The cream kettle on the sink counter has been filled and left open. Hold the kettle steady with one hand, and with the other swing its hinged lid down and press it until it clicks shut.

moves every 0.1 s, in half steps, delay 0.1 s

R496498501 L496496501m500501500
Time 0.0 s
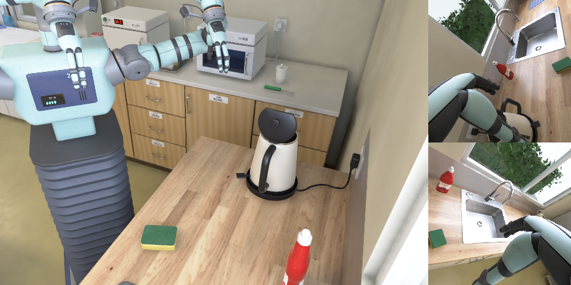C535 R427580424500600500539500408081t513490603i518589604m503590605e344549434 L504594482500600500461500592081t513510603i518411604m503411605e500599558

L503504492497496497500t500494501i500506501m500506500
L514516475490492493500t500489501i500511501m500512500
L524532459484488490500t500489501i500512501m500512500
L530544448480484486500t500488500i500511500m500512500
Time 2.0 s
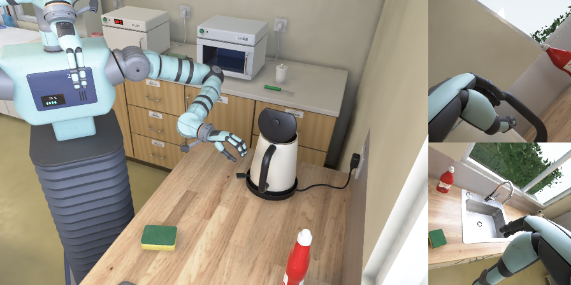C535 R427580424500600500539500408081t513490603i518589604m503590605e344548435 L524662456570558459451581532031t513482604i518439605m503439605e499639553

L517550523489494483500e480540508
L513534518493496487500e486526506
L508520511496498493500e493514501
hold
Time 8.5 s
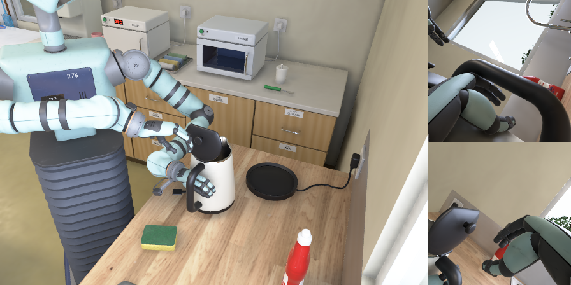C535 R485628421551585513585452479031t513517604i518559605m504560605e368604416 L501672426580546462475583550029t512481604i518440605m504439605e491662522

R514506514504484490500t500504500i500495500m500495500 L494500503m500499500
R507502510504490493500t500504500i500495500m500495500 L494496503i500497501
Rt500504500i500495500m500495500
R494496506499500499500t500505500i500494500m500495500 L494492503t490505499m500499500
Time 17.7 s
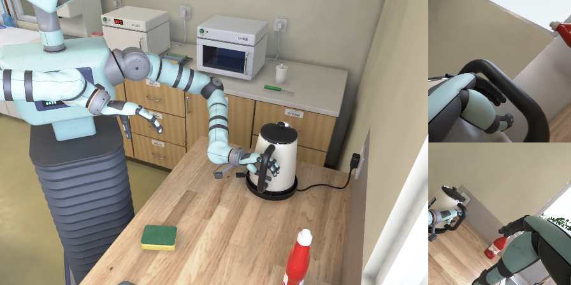C535 R458621429543590501588458478081t513490603i518585605m503589605e348580412 L547671450576548456459588526032t512484604i517439605m504438605e500644545

L445496527
L445496524e491502523
L448498524e493502518
L456498521
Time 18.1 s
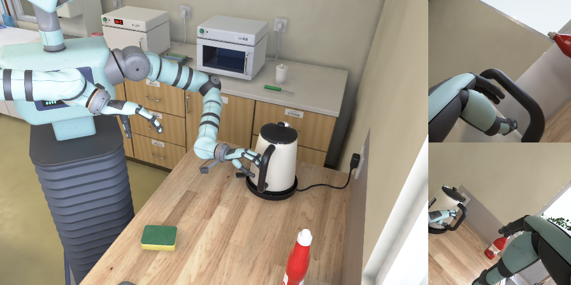C535 R458620429543590501588458478081t513490603i518585605m503589605e348580412 L535671455576548456460588526037t513486604i518436605m504436605e498644551

L475496511
L490494504
hold
hold
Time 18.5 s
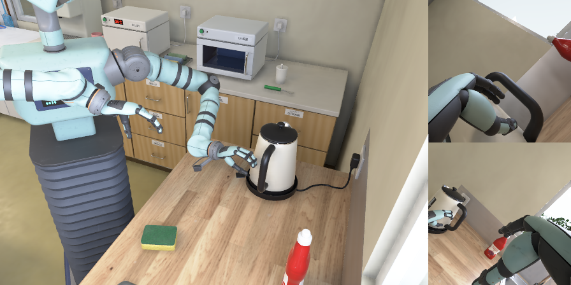C535 R458621429543590501588458478081t513490603i518585605m503589605e348580412 L532671457576548456460588526037t513486604i518436605m504436605e497645552

hold
hold
L497498500
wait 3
L472486511t500505500i500495500m500495500
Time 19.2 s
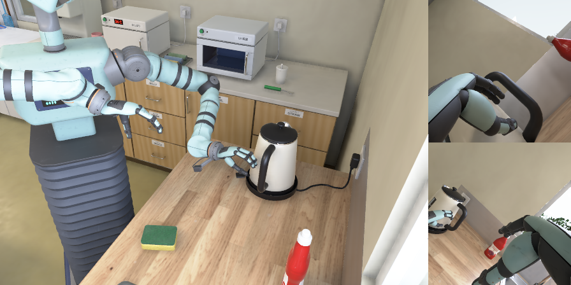C535 R458620429543590501588458478081t513490603i518585605m503589605e348580412 L532672457576548456460588526037t513486604i518436605m504436605e497645552

L446476520500504500500t500511500i500489500m500489500
L433462518500508500500t500516500i500484500m500484500
L434452513500510500500t500518500i500483500m500482500e503476517
L443452503500512500500t500516499i500485499m500484500
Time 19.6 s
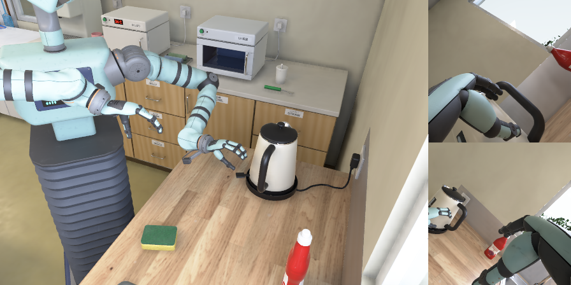C535 R458620430543590501588458478081t513490603i518585605m503589605e348580412 L520665460573549452460587528068t512501605i518419606m504420606e497642557

L456456496499514499500
L470464493499512499500
L480472494500508500500
L489482497
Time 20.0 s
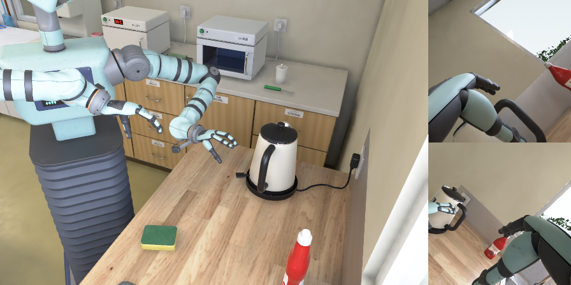C535 R458621429543590501588458478081t513490603i518585605m503589605e348580412 L513657459569549446463587531081t512510603i518412605m504410606e498637558

hold
hold
hold
hold
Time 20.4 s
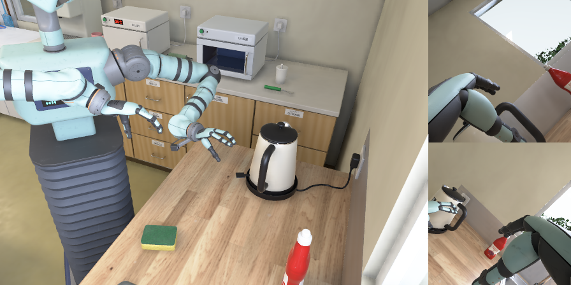C535 R458620430543590501588458478081t513490603i518585605m503589605e348580412 L512657458569549446463587531081t512510603i518412605m504410606e498637558

hold
hold
hold
hold
